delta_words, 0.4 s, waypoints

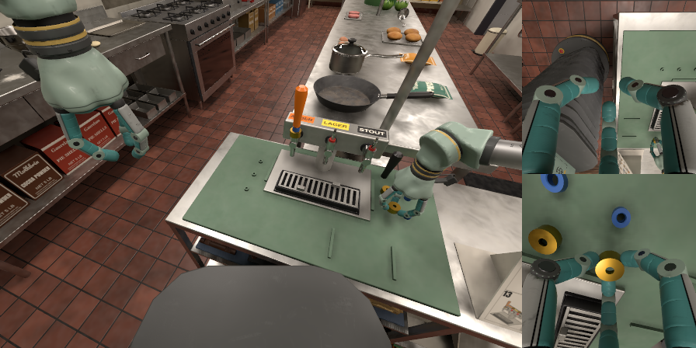R 394 529 346, 0 100 0, -48 0 -88, 28, tips 0 -21 146, 20 12 146, -19 10 146. L -229 235 271, 0 100 0, -17 0 98, 28, tips 0 22 147, 19 -11 146, -19 -11 146. Base. Head 0 48. Camera 1382, 0 74 67, 100 0 0

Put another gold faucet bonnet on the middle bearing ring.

R left 52 up 102 ccw 45 close 15t500509496i488493494m513493494 L near 1 tipaway 0 close 1t500500500i499500500m500500500
